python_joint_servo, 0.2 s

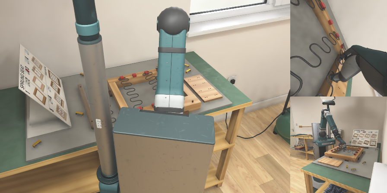R joints -4 17 125 -5 -34, 572 32 92, 20 -32 -93, 86 51 0, 33, tips 15 14 124, 15 80 126, 6 44 70. Torso joints 569. Base. Camera -540 -33 830, 78 14 -61, 17 -99 -1
arm.servo_j([-0.075, 0.293, 2.185, -0.079, -0.593])
arm.gripper.move(0.033)
arm.move_thumb(0.015, 0.014, 0.124)
arm.move_index(0.015, 0.080, 0.126)
arm.move_middle(0.006, 0.044, 0.070)
torso.move(0.569)
base.move(0.000, 0.000, 0.000)

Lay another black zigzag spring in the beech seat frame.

arm.servo_j([-0.073, 0.310, 2.189, -0.101, -0.594])
arm.gripper.move(0.018)
arm.move_thumb(0.015, 0.016, 0.124)
arm.move_index(0.015, 0.077, 0.126)
